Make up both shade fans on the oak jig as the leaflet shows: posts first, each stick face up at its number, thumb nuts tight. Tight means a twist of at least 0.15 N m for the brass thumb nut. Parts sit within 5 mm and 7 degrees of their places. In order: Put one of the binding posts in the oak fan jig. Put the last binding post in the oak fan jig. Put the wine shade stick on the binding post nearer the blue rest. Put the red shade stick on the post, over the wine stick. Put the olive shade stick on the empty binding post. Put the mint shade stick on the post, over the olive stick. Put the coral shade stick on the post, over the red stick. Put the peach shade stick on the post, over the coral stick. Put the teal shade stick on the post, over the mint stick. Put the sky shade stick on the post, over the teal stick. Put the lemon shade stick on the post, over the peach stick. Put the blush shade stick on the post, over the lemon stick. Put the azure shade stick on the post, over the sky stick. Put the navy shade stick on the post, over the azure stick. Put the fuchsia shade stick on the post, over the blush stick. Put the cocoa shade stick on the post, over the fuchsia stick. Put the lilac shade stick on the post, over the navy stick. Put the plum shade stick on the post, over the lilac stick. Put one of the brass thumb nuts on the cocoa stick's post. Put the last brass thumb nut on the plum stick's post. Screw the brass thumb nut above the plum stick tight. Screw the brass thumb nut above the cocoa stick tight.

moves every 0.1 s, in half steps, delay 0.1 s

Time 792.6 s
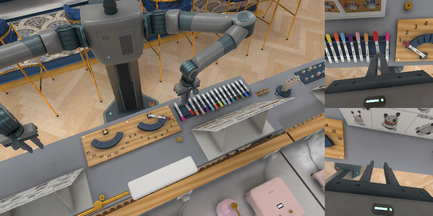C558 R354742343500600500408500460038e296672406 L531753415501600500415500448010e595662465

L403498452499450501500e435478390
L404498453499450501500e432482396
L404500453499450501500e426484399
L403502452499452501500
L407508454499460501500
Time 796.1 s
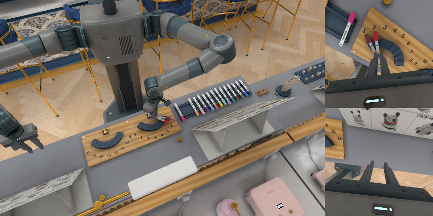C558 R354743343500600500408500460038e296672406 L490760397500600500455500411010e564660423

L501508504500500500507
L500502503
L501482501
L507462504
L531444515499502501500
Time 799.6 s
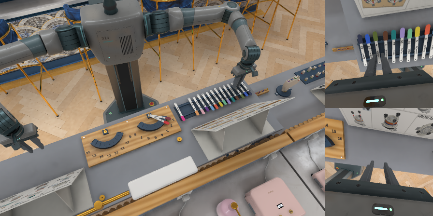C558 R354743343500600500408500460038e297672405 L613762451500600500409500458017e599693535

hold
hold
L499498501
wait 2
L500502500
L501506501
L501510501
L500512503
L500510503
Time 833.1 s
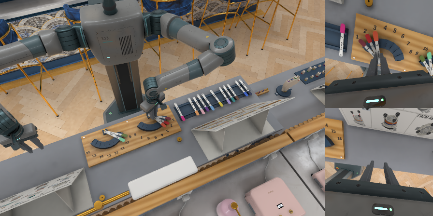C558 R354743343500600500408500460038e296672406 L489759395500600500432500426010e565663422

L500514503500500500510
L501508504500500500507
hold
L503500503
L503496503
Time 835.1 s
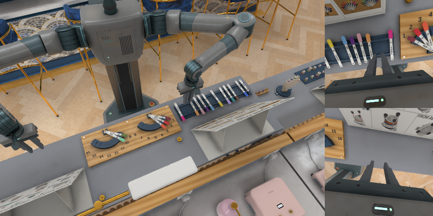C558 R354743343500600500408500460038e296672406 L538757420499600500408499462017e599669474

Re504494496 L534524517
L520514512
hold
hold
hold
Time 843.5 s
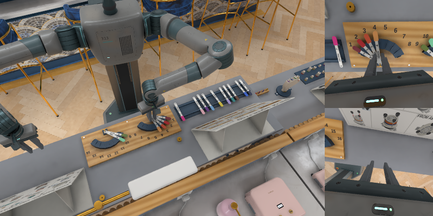C558 R354743343500600500408500460038e296672406 L488761394500600500415500448017e563664420

L563450531500502500500
L596464547500504500500
L619480557e595496603
L631492563500506500500
L635498564
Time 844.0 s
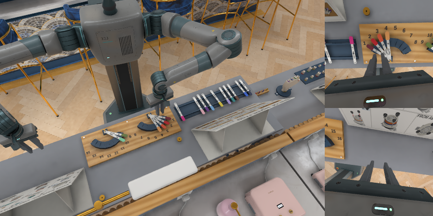C558 R354743343500600500408500460038e296672406 L501753400500600499414499449017e575660433

L636498565501506499500
L636498565501506499500
L636498565501508499500e574528651
L636500565501508499500e564530655
L636500565501508499500e553536655
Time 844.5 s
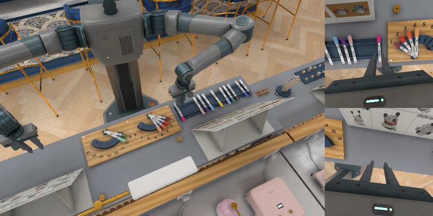C558 R354743343500600500408500460038e296672406 L528752412499600500412499453017e595664463

L636500565501506499500e545544658
L636498565500506497500e532548653
L636500565500506497500e521550647
L636498565500506497500
L636500565501506499500
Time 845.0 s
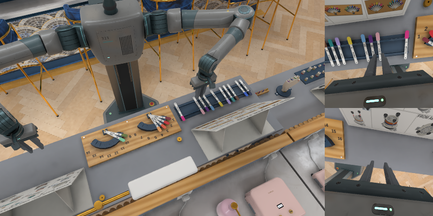C558 R354743343500600500408500460038e297672406 L553752424499600499410499457017e603673496

L638502564501506499500
L636508563501506499500
L627516558
L615526555
L596534547500502497500
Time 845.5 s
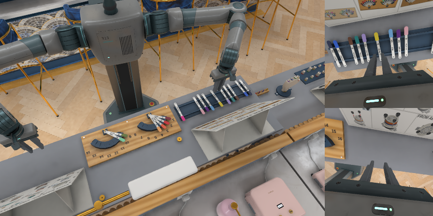C558 R354743343500600500408500460038e297672406 L583754438499600500408499462017e602685522

L577536536
L555532525
L537524517
L521514510
hold
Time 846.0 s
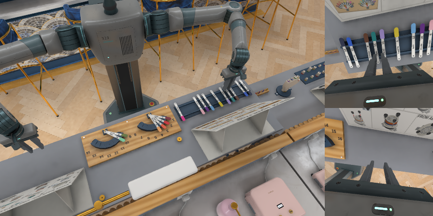C558 R354743343500600500408500460038e297672405 L598761445499600500407499462017e600690531

hold
hold
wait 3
L494498500
hold
hold
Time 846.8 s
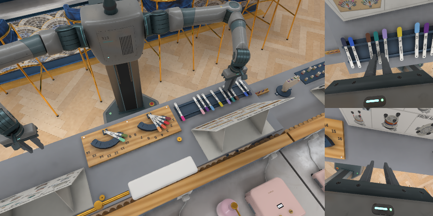C558 R354743343500600500408500460038e297672405 L599762446500600500407500462017e600690531

hold
hold
L499504501
L500508503
L500510503
L500510503
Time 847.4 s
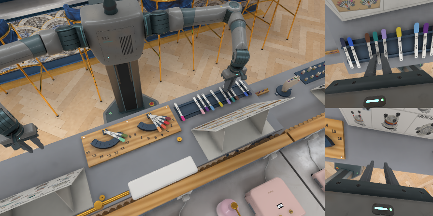C558 R354743343500600500408500460038e297672405 L599762446500600500407500462017e600690531

L499508501
L499508501
hold
hold
L499500501
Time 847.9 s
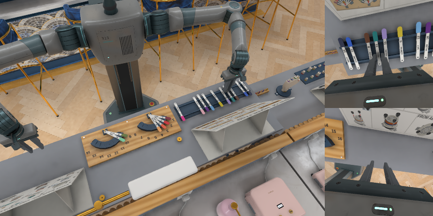C558 R354743343500600500408500460038e297672405 L599764446500600500407500462017e600690531

L499500501500500500483
hold
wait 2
L499496501
L499480501
L496460501
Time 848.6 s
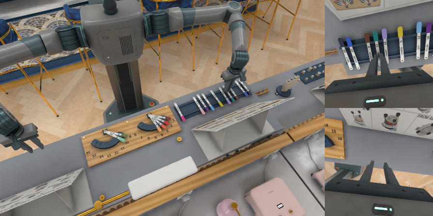C558 R354743343500600500408500460038e297672405 L599764446500600500407500462010e600690531

L479438493
L455428482
L421442465
L392466452
L372486443500496500500e515454407
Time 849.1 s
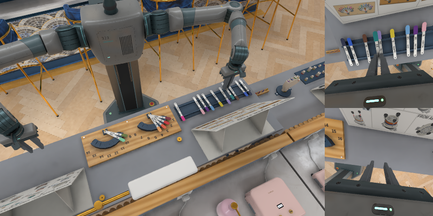C558 R354742343500600500408500460038e297672405 L593754443500600499407500462010e601688528

L364496440500494500500e513444393
L361498440500492503500
L362498442500490503500
L364498440500488503500
L364498440499488501500e485442350
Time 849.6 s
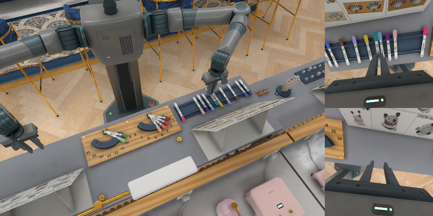C558 R354743343500600500408500460038e297672405 L567752430501600500409501459010e604677506

L362498439499488501500e475444343
L361500440499486501500e464444340
L359500439500486503500
L359500439500486503500
L361498437500486503500
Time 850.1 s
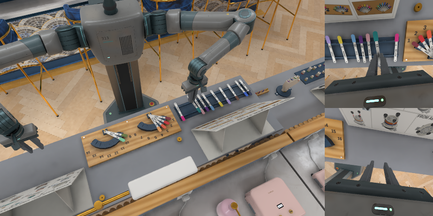C558 R354743343500600500408500460038e297672406 L539752418501600500413501450010e599666475

L362498439497484503500
L362498439497484503500e413476353
L362500439497486503500e401478359
L362500439499486501500e393480364
L362500439499486501500e389488374
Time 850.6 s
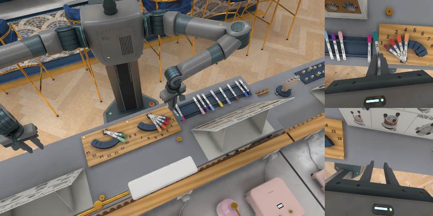C558 R354743343500600500408500460038e297671406 L514752406501600500418501442010e583660443

L362498439499486501500e384494384
L364498440499486501500e380498394
L365498439499486501500e378502404
L366498440499488501500e377504413
L365498439499488501500e374504422
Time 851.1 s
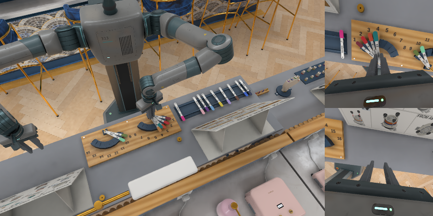C558 R354743343500600500408500460038e296672406 L484753391501600501425501434010e559658419

L365498439499488501500
L364498440499490501500
L366498440497490503500
L373500445
L383504449e383518463
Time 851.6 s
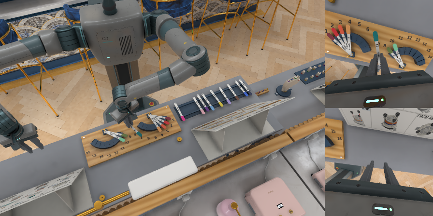C558 R354743343500600500408500460038e296672406 L456752378501600501431501428010e532659404

L399508456499498501500e393520470
L417510464
L440510472
L459508481
hold
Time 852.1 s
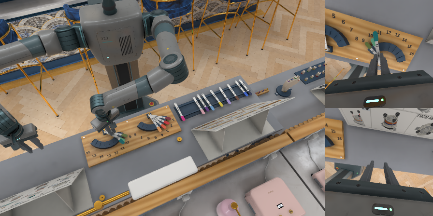C558 R354743343500600500408500460038e297671406 L436754369500600501432501426010e512663398

L490502498
L499500501
hold
hold
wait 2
L506498503
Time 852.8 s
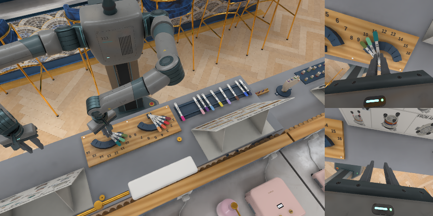C558 R354743343500600500408500460038e297671406 L433755367500600500432500427010e509664397

hold
hold
hold
hold
L496498510
L491500517
